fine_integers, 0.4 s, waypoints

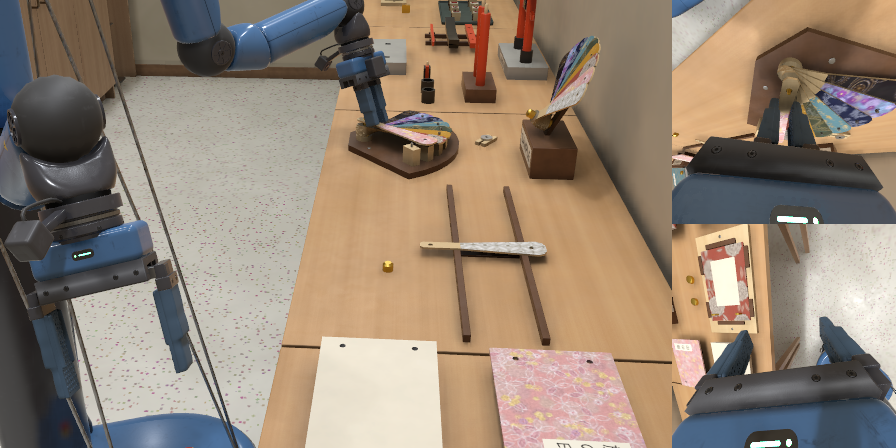R 355 -473 992, 31 -29 -91, -93 -30 -22, 94. L 381 508 883, 34 -19 -92, 49 87 -1, 17. Base. Camera 679 -992 1435, -22 86 -46, 97 25 0
35480,-47255,99246,24109,-18272,6637,9400,38068,50808,88324,6928,26656,-1491,1681,0,0,0

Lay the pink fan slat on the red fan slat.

35477,-47258,99244,24109,-18272,6638,9400,38082,50834,87877,6925,26657,-1494,0,17,-18,-1
